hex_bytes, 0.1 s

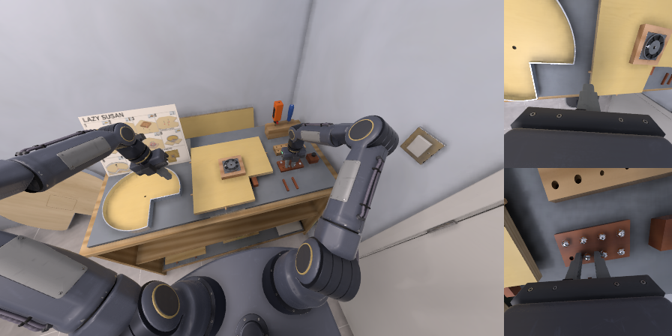R 199 695 561, 0 100 0, 99 0 15, 23. L -329 539 380, 26 96 6, 93 -26 25, 0. Base. Head -14 52. Camera 739, 0 79 62, 100 0 0

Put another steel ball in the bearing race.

800800800800800800FFF800800800800800800FF5800800800800800
